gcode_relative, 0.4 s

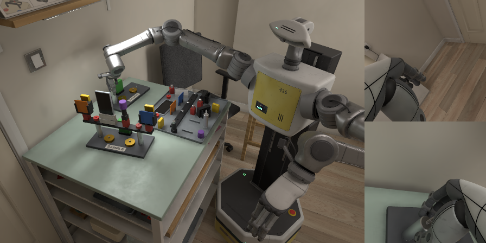R 555 -742 100, 0 0 -100, -18 -98 0, 25, tips 15 30 134, 26 72 134, 6 71 135, -10 45 62. L 603 339 233, 0 0 -100, -100 0 0, 104, tips 9 10 133, 25 -112 135, 6 -113 135, -11 -113 131. Base. Camera 1037 518 872, -49 -63 -61, -79 61 0

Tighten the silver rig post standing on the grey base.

T1 G91 G1 X0.0 Y1.0 Z-1.1 A0.2 B-0.2 C45.2 S25.8
T1 M100 (thumb) -0.3 1.9 1.1
T1 M100 (index) 0.1 -0.4 0.5
T1 M100 (middle) -0.2 -2.6 1.0
T1 M100 (ring) 0.0 -2.0 8.9
T2 G91 G1 X0.1 Y-0.3 Z0.0
